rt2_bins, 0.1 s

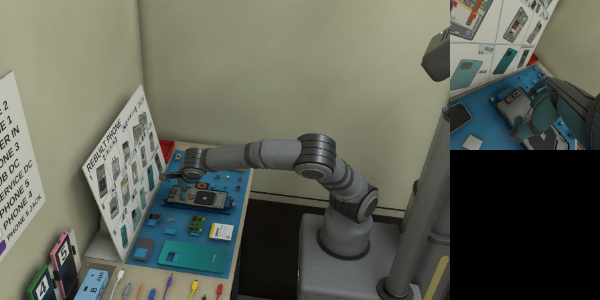R 539 -44 44, 15 5 -99, 24 -97 -1, 28, tips 12 12 91, 13 68 92, 6 36 62. Base. Camera 265 979 928, 12 -81 -57, -99 -16 3

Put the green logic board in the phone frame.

0 125 132 127 127 128 142 165 128 128 128 128 128 128 128 128 128 128 128 128
